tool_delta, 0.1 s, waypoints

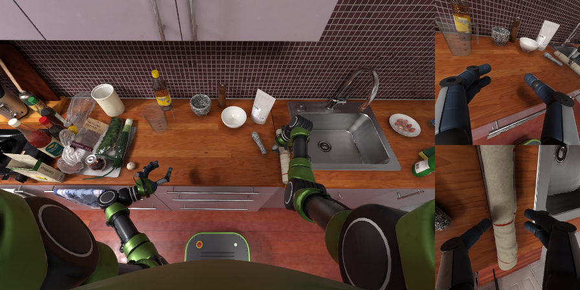R 365 894 475, 34 94 1, 94 -34 0, 56, tips 0 -37 145, 12 36 146, -12 36 146. L -247 783 330, 40 31 86, 92 -13 -38, 56, tips 0 37 145, 12 -36 147, -12 -36 146. Base. Head 0 60. Camera 1828, 0 87 50, 100 0 0

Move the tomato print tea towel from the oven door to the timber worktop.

R497506476500500500501t500500500i500500500m500501499 L500500500499500501501t500501500i500499500m500500500 B500500500 E500500
